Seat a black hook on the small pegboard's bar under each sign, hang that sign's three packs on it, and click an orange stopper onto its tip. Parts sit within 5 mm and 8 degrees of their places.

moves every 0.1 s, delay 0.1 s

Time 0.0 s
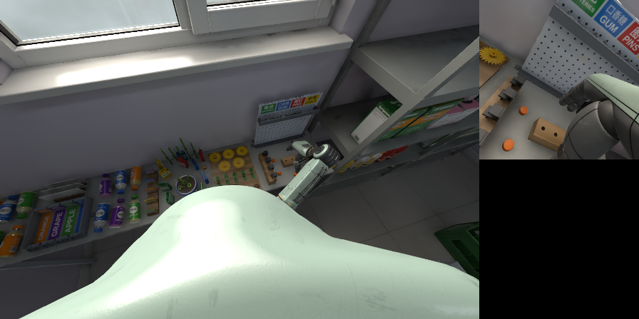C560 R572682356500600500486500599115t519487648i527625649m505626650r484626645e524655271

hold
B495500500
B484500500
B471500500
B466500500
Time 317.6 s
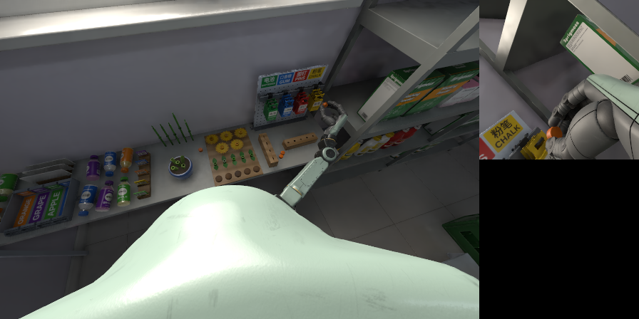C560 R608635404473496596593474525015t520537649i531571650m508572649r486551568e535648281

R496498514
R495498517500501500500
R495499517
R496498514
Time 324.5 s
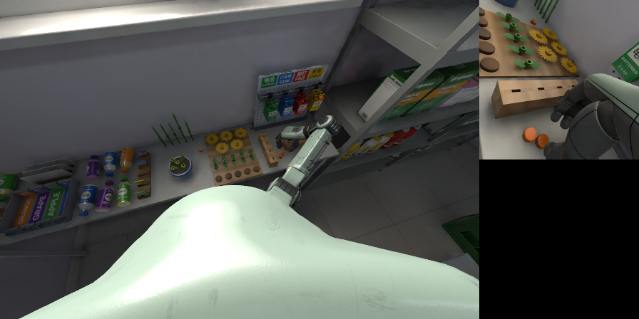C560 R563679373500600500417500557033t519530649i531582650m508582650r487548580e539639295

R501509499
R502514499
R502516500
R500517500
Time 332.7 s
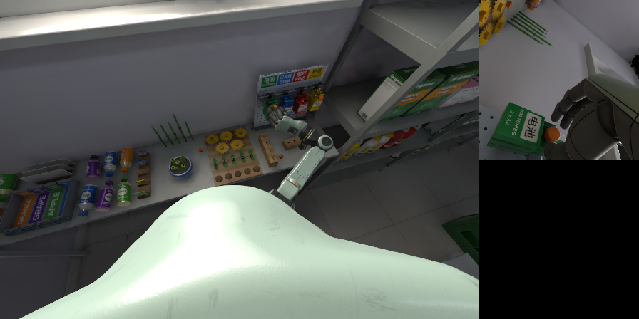C560 R545634396473497596407474473033t519530648i530582650m508581650r487548577e534647285

R505505481495503502500
R505509479491507505500
R505512481486511508500
R505517484481514510500
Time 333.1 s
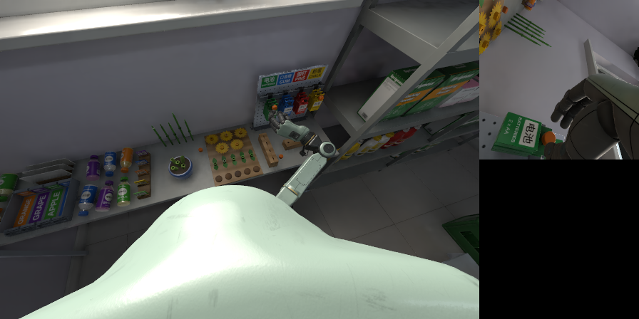C560 R547636389479504598407469481033t519530648i530582650m508582650r487548580e530651278

R504520487478516511500
R504520489477517512500
R505520489476518512500
R505521490476518512500
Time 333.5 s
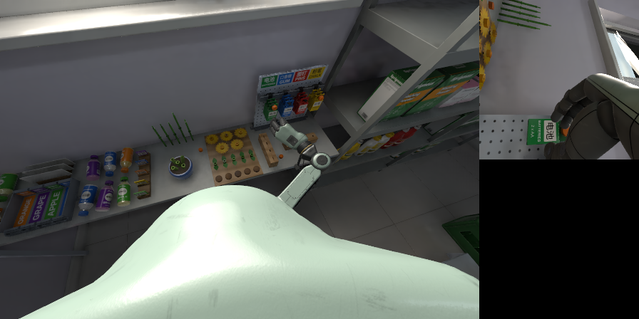C560 R550645383496529596411455511033t519530648i530582650m508582650r487548580e521657267

R505521490476517512500
R506520491476517512500
R506521492476518512500
R506521492476518512500
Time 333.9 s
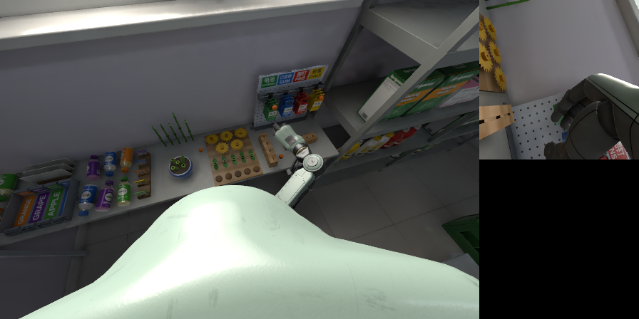C560 R553657377513566574431452555033t519530648i530582650m508582650r487548580e515659262

R506521491476518512500
R507522492476518512500
R508523493476518512500
R509523493476517512500
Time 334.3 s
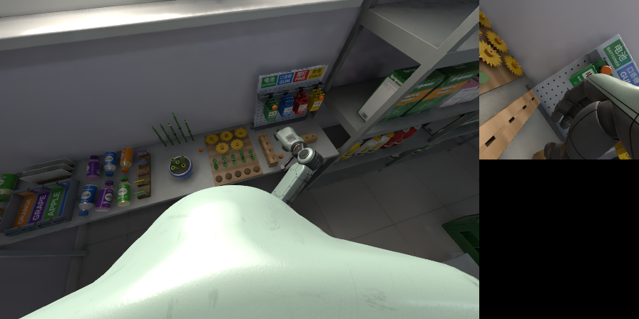C560 R556667372514590541459468585033t519530648i530582650m508582650r487548580e515659264

R508522493476517511500
R507518494481514509500
R505512496487510506500
R502506497493505503500
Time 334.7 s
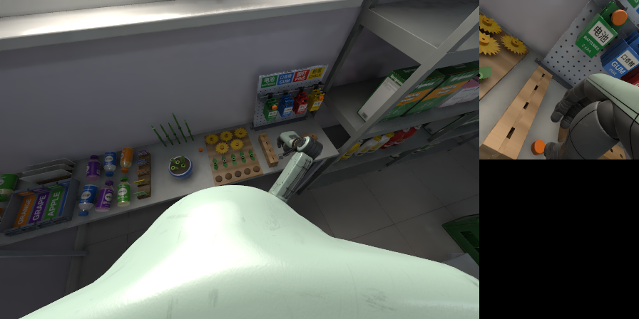C560 R559678368503600506485494599033t519530648i530582650m508582650r487548580e519656272

hold
hold
R500499501500500500500
hold
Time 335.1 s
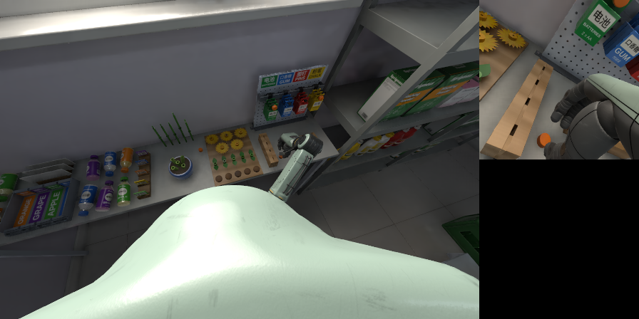C560 R560679367500600500490500599033t519530648i530582650m508582650r487548580e520655274

R500501500
R500505500
R501510500
R501515500
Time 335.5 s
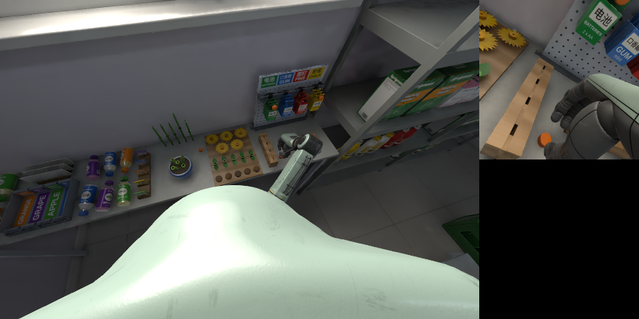C560 R560680367500600500490501599033t519530648i530582650m508582650r487548580e520655274

R501518500
R501517500
R500514499
R500510499
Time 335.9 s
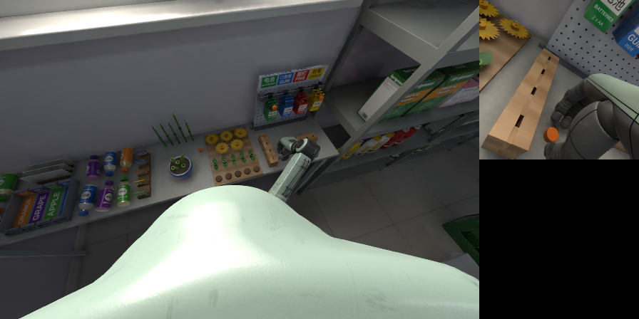C560 R560688367500600499490501599033t519530648i530582650m508582650r487548580e519656272

R500507500
hold
hold
Rt500503500i500498500m500497500
Rt500506500i500494500m500494500
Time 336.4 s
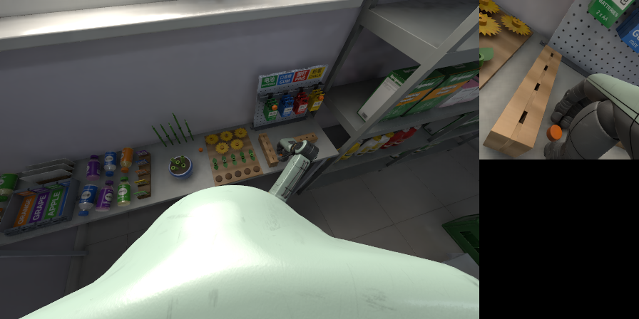C560 R560690367500600500490500599033t519529648i530581650m508582650r487548580e519656272

Rt500510500i500491500m500496500
Rt500506500i500496500m500495500
Ri500496500m500495500
Rt500505500
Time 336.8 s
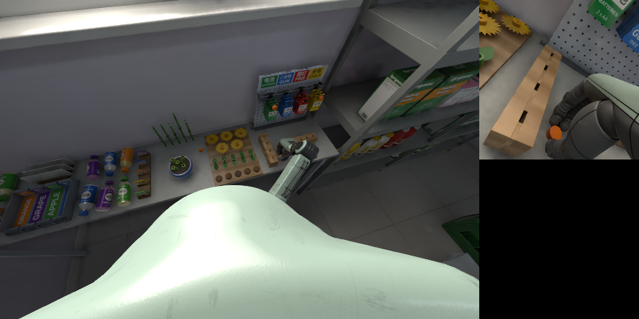C560 R560690367500600499490501599021t519535649i531574650m508576650r487548580e519656272

hold
Rt501507498i500498499m500498499r500500499
Rt501513496i499495498m500496498r500500496
Rt502515495i499494498m499494497
R499500500t501515496i499493498r500500496
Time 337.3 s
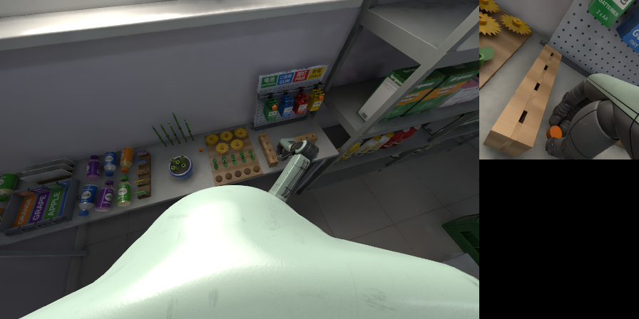C560 R560690367500600499490501599016t519537648i531573649m508573649r487548578e519656272

R499496500t501515496i499492498m499493498r500500497
R502487502502501502500r500500497
R505477504505504505500r500501497
R510473507509507510500r500501497
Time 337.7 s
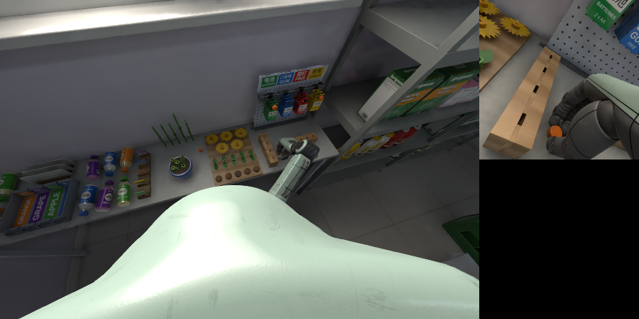C560 R560689367500600500490500599014t519539648i531572650m507572649r487549574e519656272

R515472511514510516500t501513496r500501497
R518472513517513520500
R519473514518515521500t501511497i499494498m500495498r500501497
R518474514519515521500
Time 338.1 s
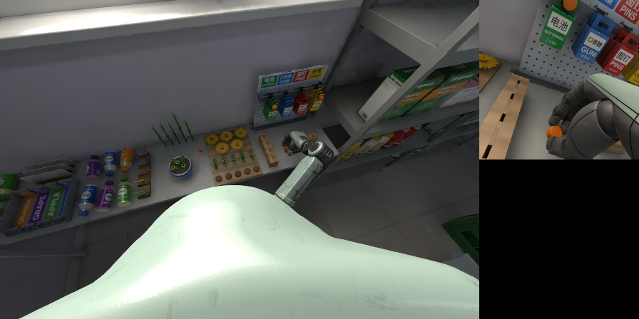C560 R565675372479595521508480598014t519539648i531572650m507572649r487550570e524655272

R517474515519515521500r500501498
R517475515519515521500t501511497r500501499
R517475515519515521500
R516476515519515521500
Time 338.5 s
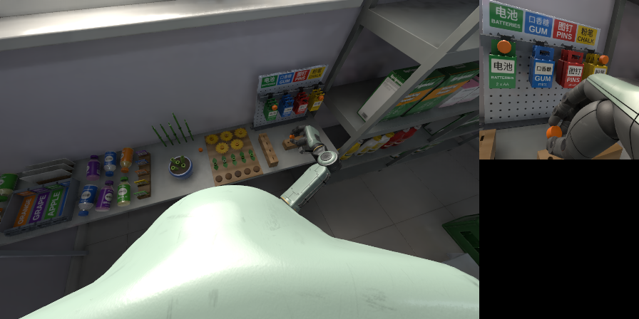C560 R572664379461578549534463586015t519538648i531572650m507572649r487551568e526655269

R516476515519515520500
R515476515519515520500
R514477516519515521500
R513477517519515521500
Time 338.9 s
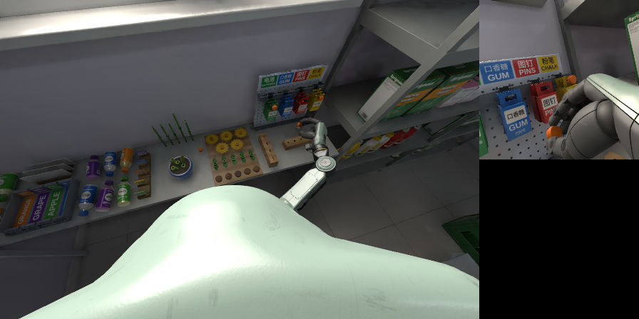C560 R580649388456542579567457560015t519538648i531572650m507572649r486551567e524656268

R512476518519515521500
R511479516517514518500
R508484512513511514500
R504491508508507509500
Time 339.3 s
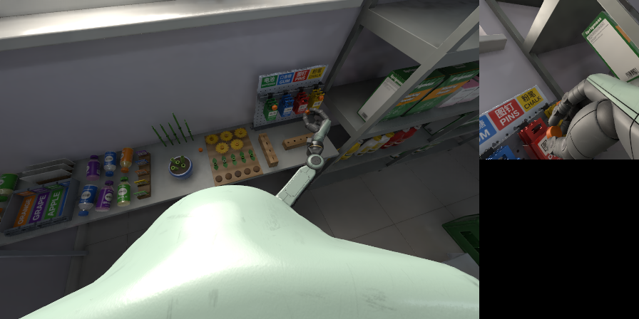C560 R586638396467505594589469533015t519538648i531572650m507572649r486551567e521656270

hold
R499499501
R499499500500500500500
hold
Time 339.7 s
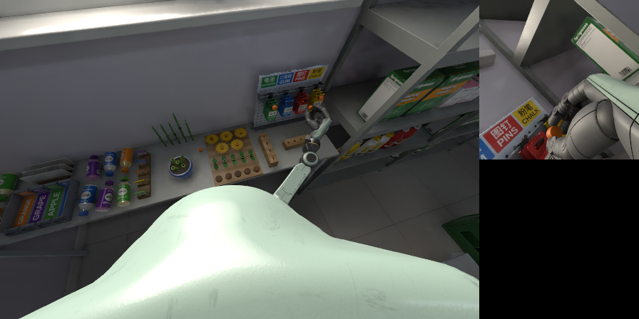C560 R588635398473496596593474525015t519538648i531572650m507572649r486551567e520656271

R500500500
R500500501
R499499503
R497499508
R496499513
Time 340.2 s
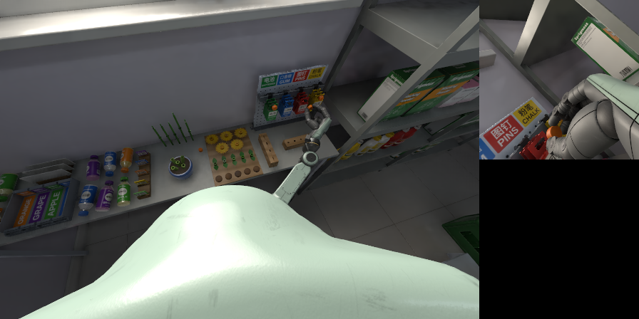C560 R588635399473496596593474525015t519538648i531572650m507572649r486551567e521656271

R496499516
R496499517
R496498515
R497500511
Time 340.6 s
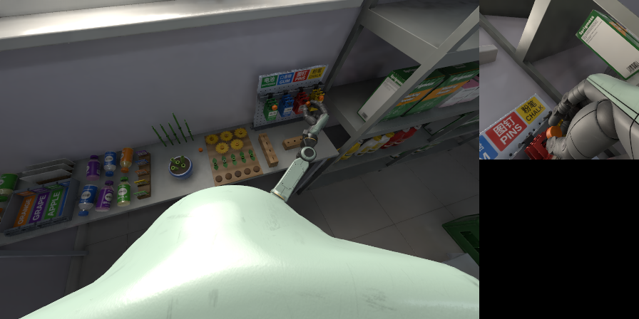C560 R586634405473496596593474525014t519538648i531572650m507572649r486551567e522654275

R497499508
R498499507t502510498i498492498m501498499
R498500507
R498500506
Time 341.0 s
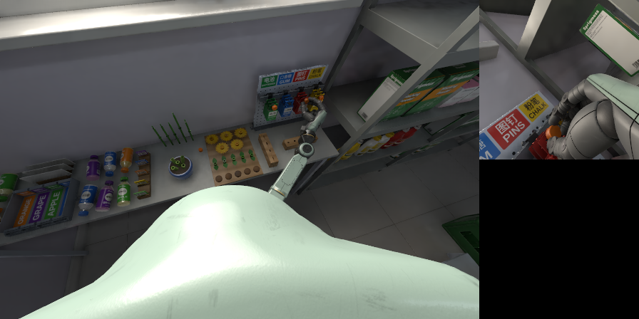C560 R585634409473496596593474525014t518539648i531573650m507570649r486551567e523653278

R498500505500500500500t502509498i498494498
R498500505t502508498m500499500
Ri498495498
Rt502507498i499495498m501500500
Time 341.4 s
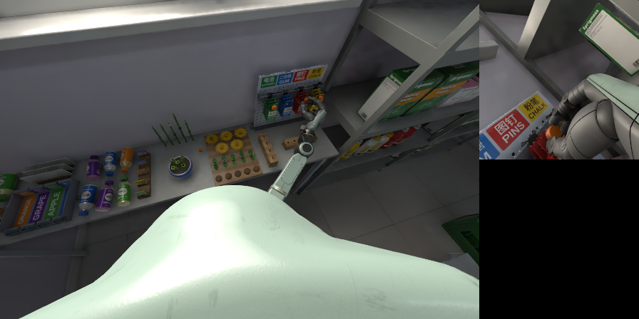C560 R585634410473496596593474525015t519538648i530573650m508570649r486551567e523653279

Rt502508498i499494498
Rt502510497i499492497m500498499
R497500503t502513496i498491497m499497499
R498500501t502514496i498491497m499496499
R499500499t502514496
R499500497i498490497
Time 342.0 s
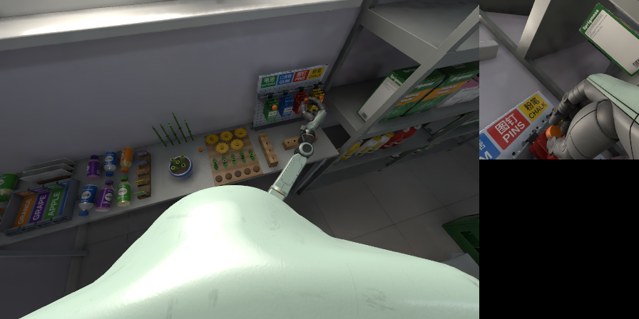C560 R585634409473496596593474525014t519539648i531573649m508570649r486551567e523653278

R500500496
hold
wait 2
Rt501507498i499495498m500498499
Rt500501500i500499500m500499500
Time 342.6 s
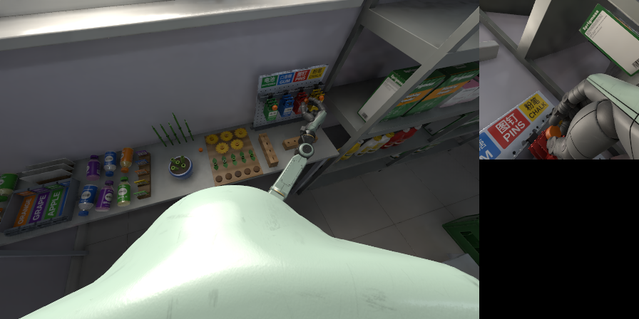C560 R585634408473496596593474525014t519539648i531573650m508570649r486551567e522654277

Rt500499500i500501500m500501500
Rm500501500
Rt500499500i500501500m500501500
R500500498i500501500m500502500
Rt500495500i500505500m500506500r500500501
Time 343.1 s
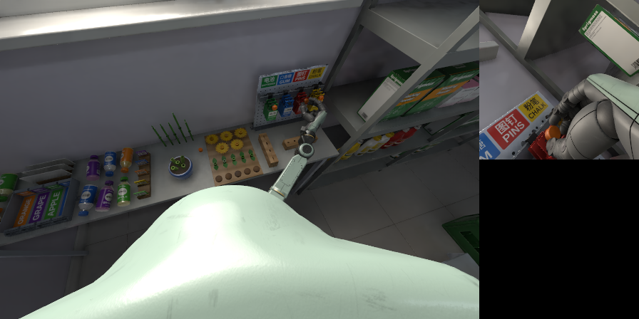C560 R585634408473496596593474525018t518536648i531575650m507572649r486551567e522654277

Rt501493500i500507500m500511500r500498506
R500499500r500497508
Rt501498500m501505500r500497508
Rr500499506
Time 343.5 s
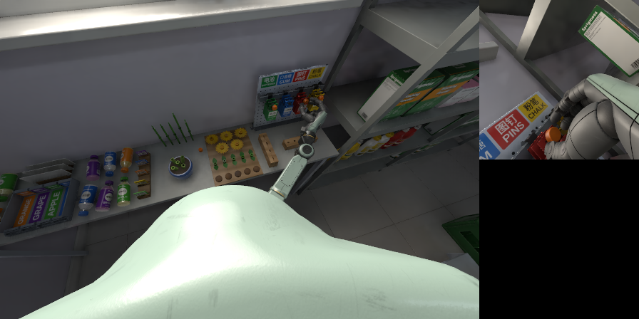C560 R585634408473496596593474525030t519531648i531580650m507580649r487550571e522654277

Rr500500504
R500500498
R501500495
R501501490r500500501
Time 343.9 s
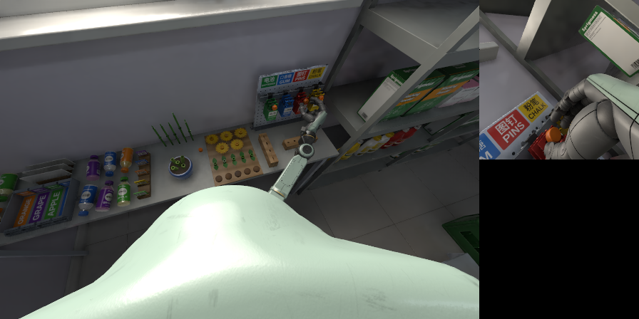C560 R585634408473496596593474525033t519530648i531582650m508583649r487548579e522654277

R499502483499499498500
R490505479497497496500
R478508478494494493500
R465510480492492489500
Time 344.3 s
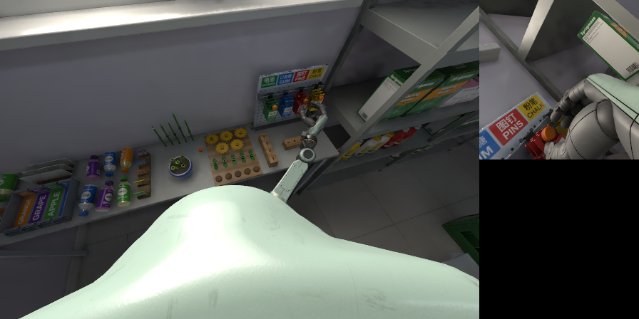C560 R583635401471499596592472528033t519530648i531582650m508583649r487548580e520656271

R454513483490490486500
R447515484489488485500
R445515485489487484500
R444515485489487484500
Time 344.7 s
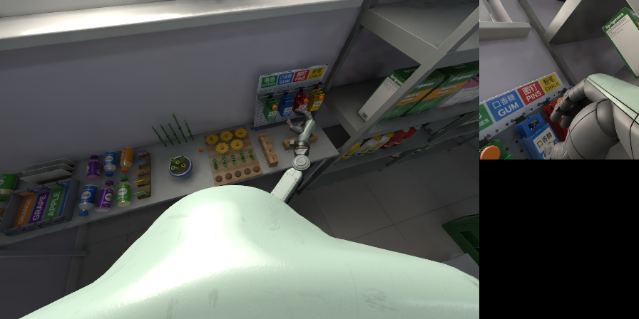C560 R564642393460520589580461545033t519530648i531582650m508583649r487548580e512660262

R444515485488487484500
R444516485488487484500
R444515486488488484500
R443515489488487484500
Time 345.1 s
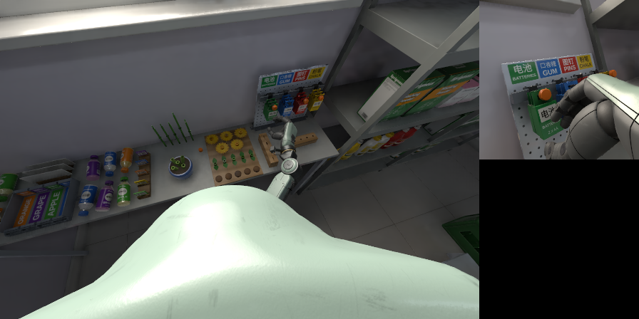C560 R540650385453546576560453565033t519530648i531582650m508583649r487548580e504661253

R442515491488487485500
R441516493488487485500
R441516496488487484500
R440516498488487484500
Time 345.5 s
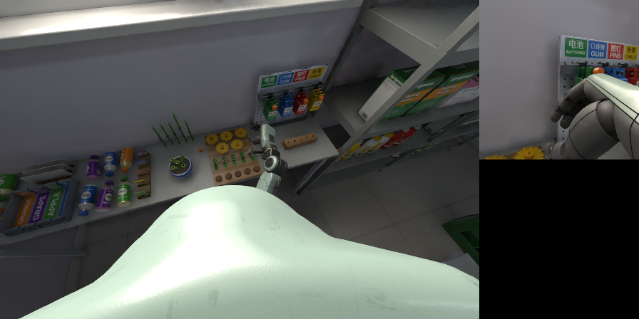C560 R515658380455569557536456582033t519530648i531582650m508583649r487548580e500662248

R439515500489488485500
R439515501489488485500
R440515502488487484500
R439516502488487484500
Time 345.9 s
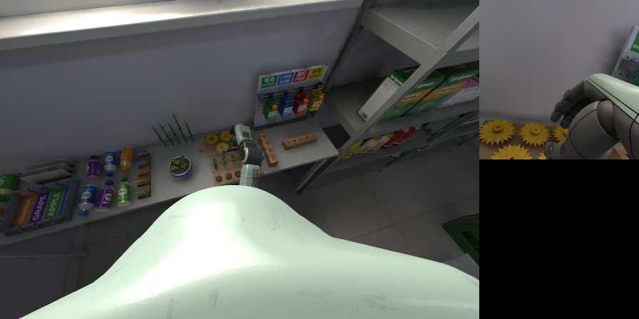C560 R489666379466587536510466593033t519530648i531582650m508583649r487548580e499662252

R439516502488488485500
R438516501488488485500
R439516501488488485500
R446514501490490487500
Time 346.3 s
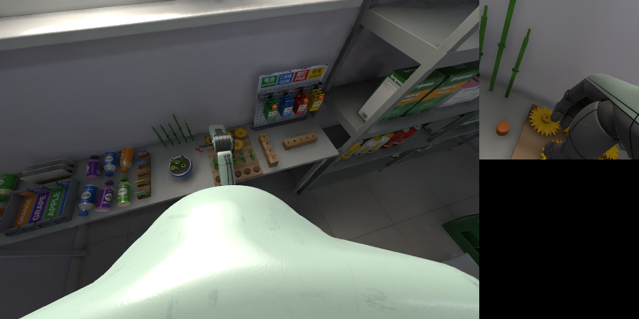C560 R463674379485598513486484598033t519530648i531582650m508583649r487548580e495660266

R459511501492492490500
R475507500495495494500
R490502500
hold
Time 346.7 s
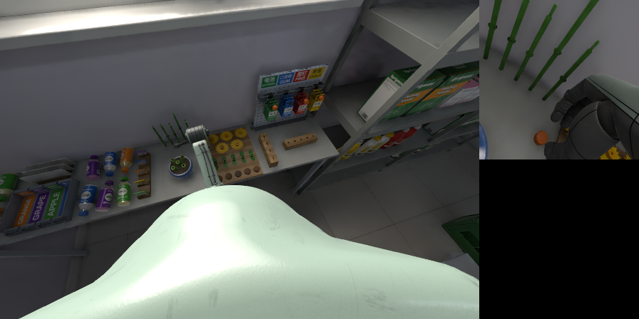C560 R445679378501600500474500596033t519530648i531582650m508583649r487548580e486656277

hold
hold
R500506500
R500511500500499500500
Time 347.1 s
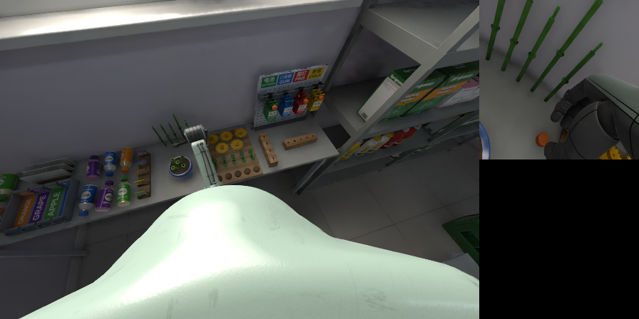C560 R444679378500600500473500596033t519530648i531582650m508583649r487548580e486656277

R501515500
R501517500
R500517500
R500514500
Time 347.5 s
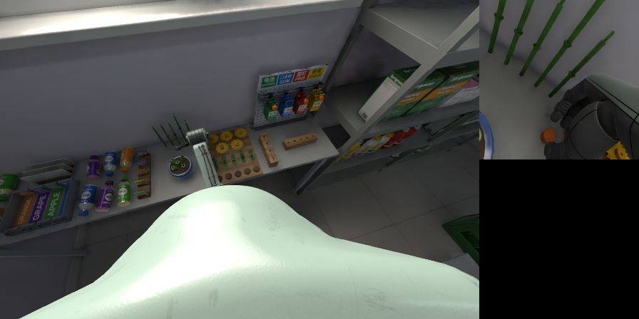C560 R445685378500600500472500596033t519530648i531582650m508583649r487548580e487656275

R500510500
R500507500
hold
hold
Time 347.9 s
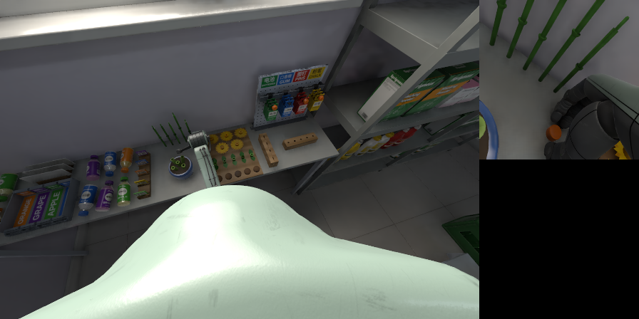C560 R444690379500600500472500596033t519530648i531581650m508583649r487548580e487657274

Rt500502500i500496500m500497500
Rt500506500i500495500m500494500
Rt500509500i500495500m500491500
Rt500504500i500494499m500496500
Rt500504500i500494500m500496500
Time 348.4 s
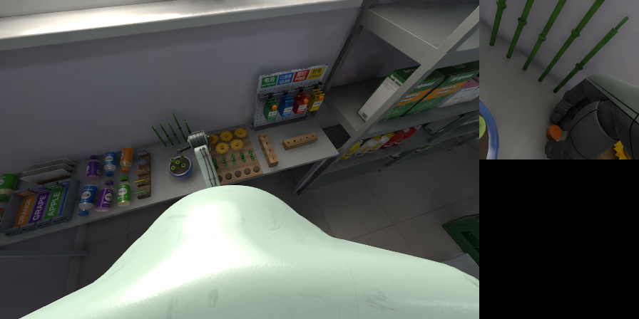C560 R444690379500600500472500596024t519534649i531578650m508577650r487548580e487657274

Rt500504500m500497500
hold
R500503500t501504499i499499499m499500500
Rt501510497i499496498m499498498r500501497
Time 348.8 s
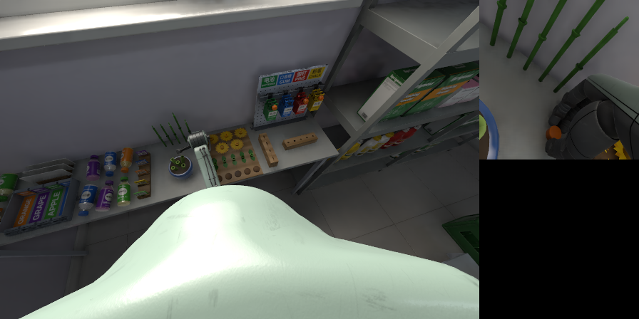C560 R444690379500600500472500596018t519536649i531573650m508573650r487548580e487657275

Rt502515495i499494497m499495497r500500496
R500500500t502515496i499493498
R500496500t502514496r500500497
R506487500501502502500i498491498m500495498r500500497
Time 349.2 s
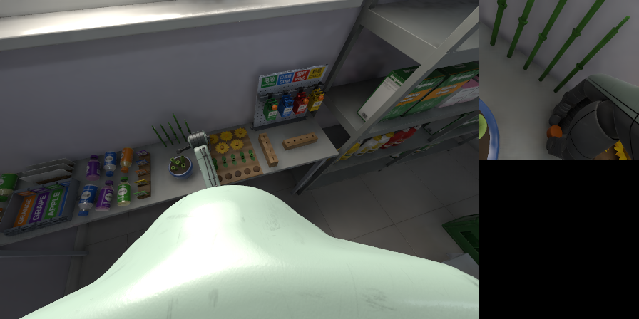C560 R444690379500600500472500596015t519539648i531573649m507572648r487548576e487657274

R516478499503504505500m500494498r500500497
R530474497506507510500r500501497
R545473496510511515500r500501497
R555473496512513518500
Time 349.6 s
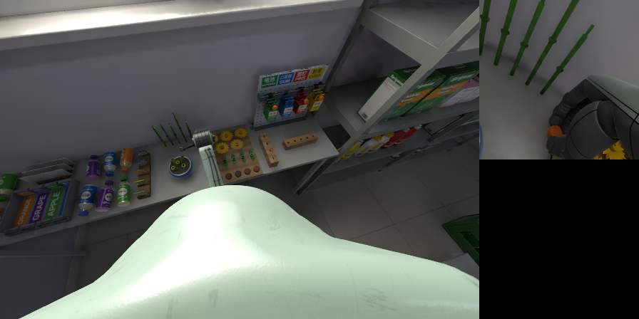C560 R449683378495600503477496597015t519539648i531573650m507572649r487549573e491658270

R558474496512514519500r500501497
R559475495512515519500
R558475495512515519500
R558475496512515519500r500501498
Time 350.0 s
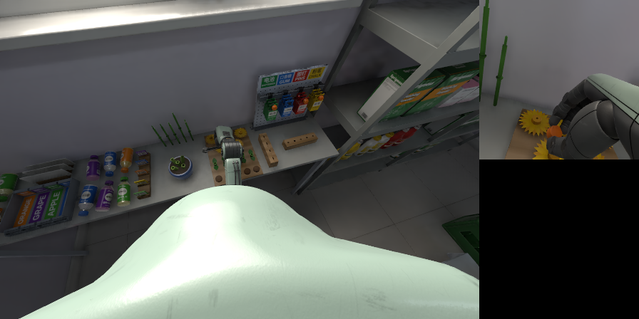C560 R475669377468591527504473596015t519539648i531573650m507572649r486550569e498661254

R558476497512515519500
R558478498512516519500
R558480501512516519500
R558481504513515519500
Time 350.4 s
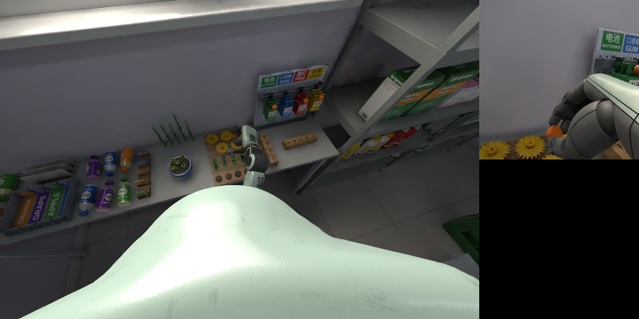C560 R499658376453572551534462586015t519539648i531573650m507572649r486551567e498662244

R558482507513515519500
R557484510512516519500
R557485513512516520500
R557485515513515520500
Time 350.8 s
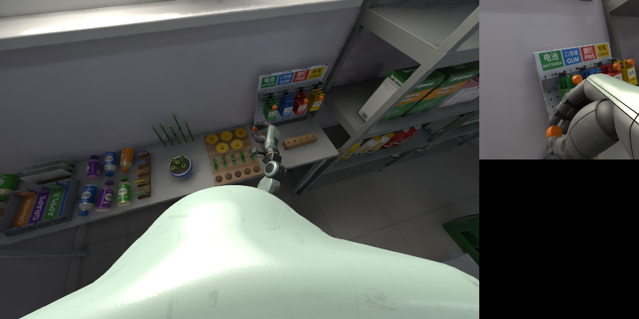C560 R524648380449546573563462568015t519539648i531573650m507572649r486551567e498662244

R557486515512516519500
R556486516512516519500
R555486516512516519500
R549488514511514517500t500513496m500495498
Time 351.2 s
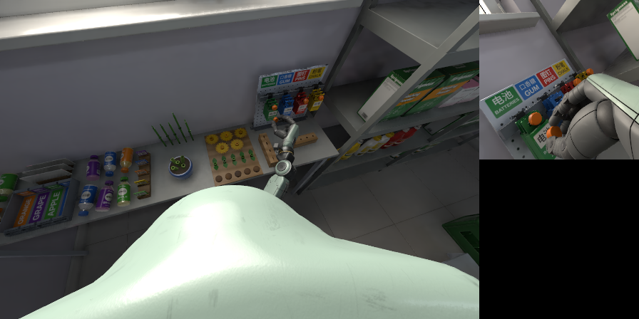C560 R549640387458516589585474545014t520539648i531572650m507572649r486551567e503661252

R538490511509511513500
R523494507505507509500
R509498504502504504500
hold
